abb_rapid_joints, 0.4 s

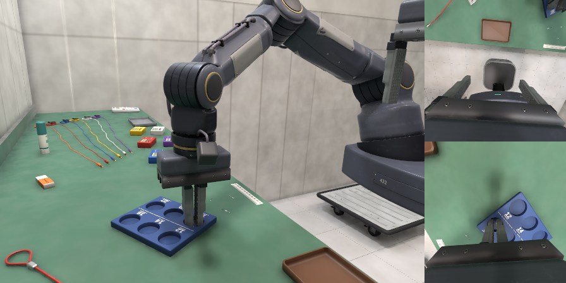R joints 0 65 19 61 -41 66 -56, 615 -108 16, 0 0 -100, 100 -7 0, 6. L joints -30 14 1 106 -18 72 38, 366 91 232, 0 0 -100, 0 -100 0, 110. Torso joints 530. Camera 774 302 274, -41 -87 -26, -91 42 1
T_ROB_R: MoveAbsJ [-0.3,64.5,18.9,61.0,-41.1,65.9,-55.9], vmax, fine, tool0;
T_ROB_R: g_MoveTo 6.0;
T_ROB_L: MoveAbsJ [-29.8,14.1,1.1,105.5,-18.3,71.9,38.5], vmax, fine, tool0;
T_ROB_L: g_MoveTo 110.0;
Set_torso [529.8];

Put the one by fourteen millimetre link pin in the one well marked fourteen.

T_ROB_R: MoveAbsJ [-0.2,64.9,18.8,60.9,-41.2,65.6,-55.8], vmax, fine, tool0;
T_ROB_R: g_MoveTo 3.0;
T_ROB_L: MoveAbsJ [-29.8,14.2,1.1,105.4,-18.3,71.9,38.4], vmax, fine, tool0;
